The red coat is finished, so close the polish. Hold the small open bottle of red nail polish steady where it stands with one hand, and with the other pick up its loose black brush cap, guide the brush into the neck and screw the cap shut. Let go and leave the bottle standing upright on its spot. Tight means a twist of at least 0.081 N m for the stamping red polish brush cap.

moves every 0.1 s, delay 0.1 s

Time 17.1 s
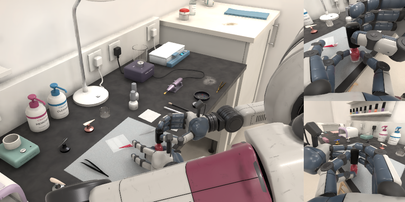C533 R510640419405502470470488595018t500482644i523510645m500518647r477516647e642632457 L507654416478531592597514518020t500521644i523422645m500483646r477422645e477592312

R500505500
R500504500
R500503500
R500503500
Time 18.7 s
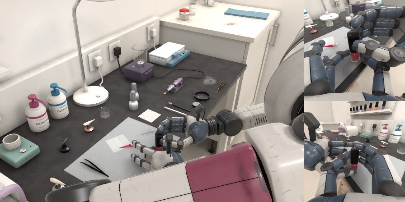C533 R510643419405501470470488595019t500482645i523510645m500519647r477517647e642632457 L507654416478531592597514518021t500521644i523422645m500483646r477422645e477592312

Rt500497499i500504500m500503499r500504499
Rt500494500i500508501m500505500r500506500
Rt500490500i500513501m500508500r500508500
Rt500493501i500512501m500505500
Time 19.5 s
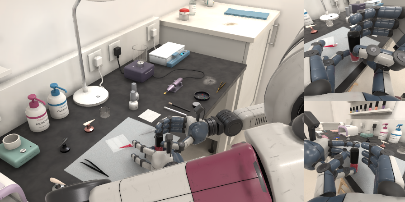C533 R510644419405502470470488595036t500472645i523525647m500527647r477527647e642632457 L507654416478531592597514518020t500521644i523422645m500483646r477422645e477592312

R499498499503500489500i500501500
R498498498504500481500
R498497499506500475500
R498497499506500473500
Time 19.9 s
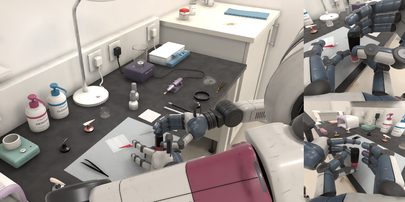C533 R509644418407523470467490594037t500472645i523526647m500527647r477527647e641633455 L507654416478531592597514518020t500521644i523422645m500483646r477422645e477592312

R497497500507501473500e461497515
R497497500507501472500e449488528
R497498500507501472500e441480531
R497498499507501472500e437475528
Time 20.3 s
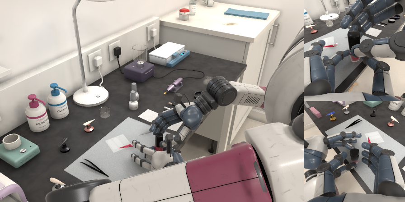C533 R509643418424560475466495594037t500472645i523526647m500527647r477527647e626632460 L507654416478531592597514518020t500521644i523422645m500483646r477422645e477592312

R496498500508502472500e434470523
R496498500508502472500e434466517
R496498499508500473500e436465509
R496499499509498473500e440465501
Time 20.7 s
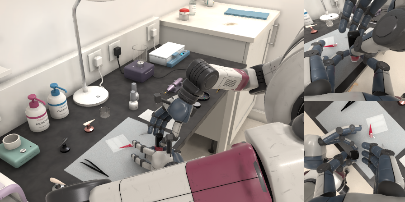C533 R508643418454587486467498594037t500472645i523526647m500527647r477527647e599620470 L507654416478531592597514518020t500521644i523422645m500483646r477422645e477592312

R496499499510492474500e444462497
R496498498511481477500e450454500
R497498499511470481500e458450501
R498499500508460487500
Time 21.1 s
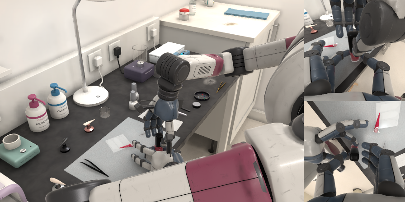C533 R507643418489599496448498585037t500472645i523527647m500527647r477527647e575603471 L507654416478531592597514518020t500521644i523422645m500483646r477422645e477592312

R499499500504453492500e483478498
R500500500502450497500
R500500500501453499500e497490502
R500499500500465500500
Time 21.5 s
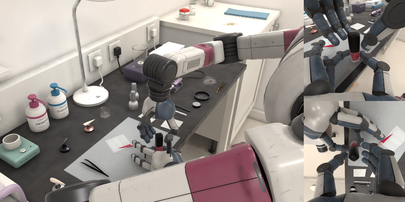C533 R507642418500600501405500532037t500472645i523527647m500527647r477527647e566591471 L507654416478531592597514518020t500521644i523422645m500483646r477422645e477592312

R500500499499479500500
R500501500500491500500
R500500500500497500500
R500499500
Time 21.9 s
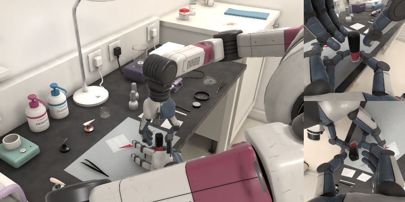C533 R507642418500600500400500504037t500472645i523527647m500527647r477527647e566588471 L507654416478531592597514518020t500521644i523422645m500483646r477422645e477592312

hold
hold
hold
hold
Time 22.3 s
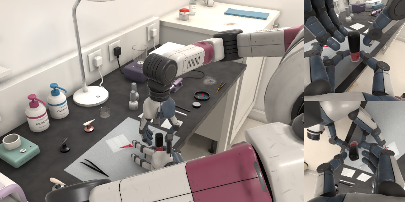C533 R507642418500600500400500504037t500472645i523527647m500527647r477527647e566588471 L507654416478531592597514518020t500521644i523422645m500483646r477422645e477592312

Rt500503500i500497500m500497500r500496500
Rt500511500i500489500m500488500r500488500
Rt500512500i500488500m500488500r500488500
Rt500504499i500498499m500498499r500498499
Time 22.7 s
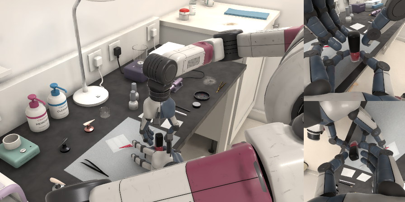C533 R507642418500600500400500504027t500477645i523521647m500521647r477521647e566588471 L507654416478531592597514518020t500521644i523422645m500483646r477422645e477592312

Rt500507497i500497499m500497498r500497498
Rt500510496i500497499m500494498r500496498
Rt500512496i500495499m500493498
Rr500496499e497487503
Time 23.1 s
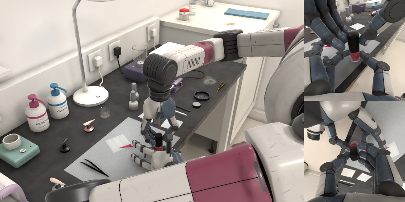C533 R507642418500600500400500504020t500482644i523516646m500520647r477516646e566588471 L507654416478531592597514518020t500521644i523422645m500483646r477422645e477592312

Ri500497499m500491497r500497499e493467507
Rm500490497e491455506
Rr500498500e490452502
Re490451498 Lt500491497i500500501m500519492r500501500
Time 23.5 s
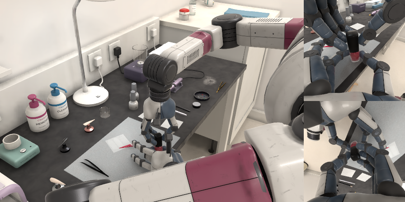C533 R507642418500600501400500504020t500483644i523513645m500520647r477512645e563577473 L507654416478531592597513518020t500520644i523422645m500482647r477422645e477592312

R500500500m500489497e490451494
Ri500499500e490452489
Re490453484
Re490455480
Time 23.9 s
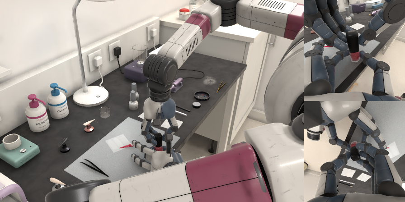C533 R507642418500600501400500504019t500483644i523512645m500520647r477511645e559556471 L507654416478531592597513518020t500520644i523422645m500482647r477423645e477592312

Re491457476
Re491460472
Re491463468
R500500500500504500500e493471471
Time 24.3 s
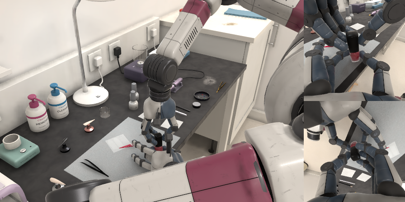C533 R507642418500600500400500504019t500483644i523512645m500520647r477511645e555537460 L507654416478531593597513518020t500520644i523422645m500482647r477423645e477592312

R501499500500514500500e496482480
R502500500500527500500
R501500499500542500500
R499500498500552499500
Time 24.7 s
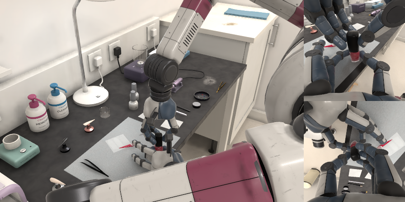C533 R507642418500600500406500533020t500483644i523512645m500520647r477511645e553527451 L507654416478531593597514518020t500520644i523422645m500482647r477423645e477592312

R499500498500555500500
R499500499500556500500e498491485
R499500500500556500500
R499500500499556500500e497492482
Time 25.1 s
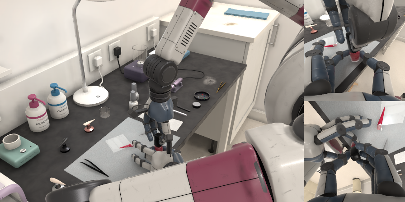C533 R507643417500600500462500592020t500483644i523512645m500521647r477511645e551523442 L507654416478531592597514518020t500520644i523422645m500482647r477423645e477592312

R499500499500556500500
R499500500500556500500e497493477
R498500500500556500500m500488497r500499500
R498500501500552500500e498497485
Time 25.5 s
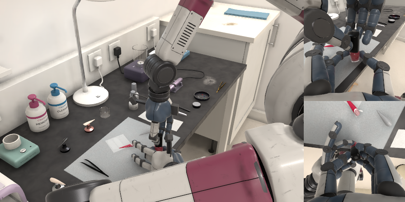C533 R506643417500600500544500590020t500483644i523512645m500521647r477511645e550519433 L507655416478531592597514518020t500520644i523422645m500482647r477423645e477592312

R499500500500542500500e500498495
R500500501500529500500t500505499m500491498e500501503
R499500501500514500500t500501500m500498500
R499500500t500499500i500501500m500501500r500502500
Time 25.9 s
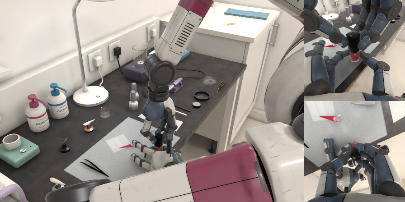C533 R506643418500600500585500553020t500483644i523512645m500521647r477510645e549518429 L507654416478531592597514518020t500520644i523422645m500482647r477423645e477592312

Rt500498500i500503500m500502500r500503500
Rt500496499i500504500m500503499r500505500
Rt500494500i500507501m500505500r500508501
Rt500492500i500510501m500506499r500511501
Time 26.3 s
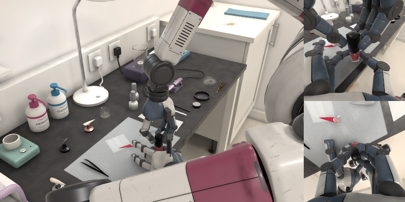C533 R506643418500600500585500552025t500481644i523515645m500524647r477514645e549519429 L507654416478531592597514518020t500520644i523422645m500482647r477423645e477592312

Ri500509501m500502499r500510501
Rm500499499r500507501
Rm500498500
R501500500500497500500i500502501
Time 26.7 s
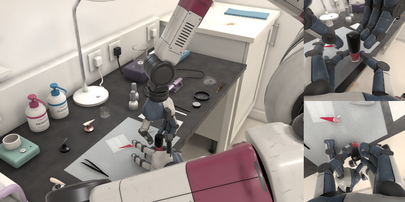C533 R506643418500600500585500553035t500474644i523524646m500527646r477524646e549519429 L507654416478531592597514518020t500520644i523422645m500482646r477423645e477592312

R501500500500486500500r500501500
R502500501500473500500
R502500500500459500500e502505518
R501500500500449500500
